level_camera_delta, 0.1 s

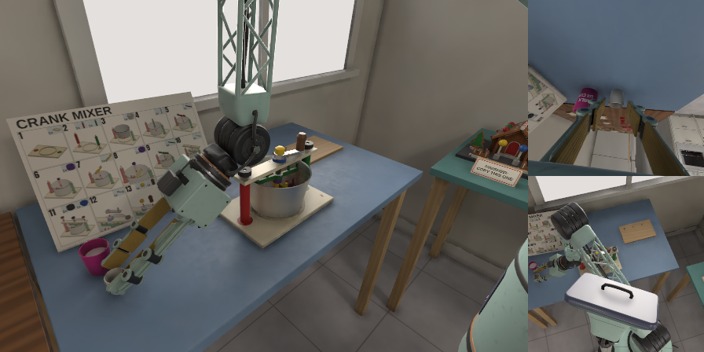R -259 439 385, -66 63 -42, 54 0 -84, 54. Base. Camera 488, 2 51 86, 100 -3 0

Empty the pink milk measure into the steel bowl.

R499465502500499500512 B500500500
